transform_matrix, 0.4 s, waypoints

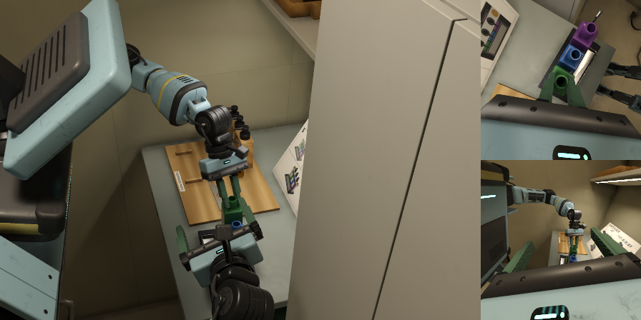R 370 -91 410, -8 99 -7, 94 10 34, 110. L 460 226 164, 16 -42 -89, -94 -35 0, 24. Base. Camera 282 -795 1081, 15 78 -60, 98 -17 2
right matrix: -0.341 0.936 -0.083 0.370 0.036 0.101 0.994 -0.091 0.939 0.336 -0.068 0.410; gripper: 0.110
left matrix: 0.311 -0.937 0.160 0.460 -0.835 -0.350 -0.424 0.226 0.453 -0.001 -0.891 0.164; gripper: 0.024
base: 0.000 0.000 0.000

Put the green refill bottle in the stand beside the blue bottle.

right matrix: -0.337 0.938 -0.083 0.370 0.038 0.101 0.994 -0.091 0.941 0.332 -0.069 0.410
left matrix: 0.313 -0.936 0.160 0.460 -0.835 -0.351 -0.424 0.226 0.453 -0.001 -0.891 0.161; gripper: 0.001
